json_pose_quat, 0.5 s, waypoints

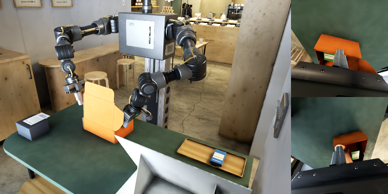R 574 -97 147, -2 30 -95, -100 2 3, 0. L 532 190 83, 0 -45 -89, 100 -1 0, 0. Base. Camera 1262 775 672, -77 -49 -42, -55 84 2
{"right": {"position": [0.574, -0.097, 0.147], "rotation": [0.098, -0.692, 0.706, 0.115], "gripper": 0.000}, "left": {"position": [0.532, 0.190, 0.083], "rotation": [0.163, 0.692, 0.684, -0.163], "gripper": 0.000}, "base": [0.000, 0.000, 0.000]}

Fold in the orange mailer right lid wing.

{"right": {"position": [0.576, -0.026, 0.155], "rotation": [0.189, -0.703, 0.685, 0.027]}, "left": {"position": [0.532, 0.189, 0.074], "rotation": [0.159, 0.692, 0.686, -0.161]}}
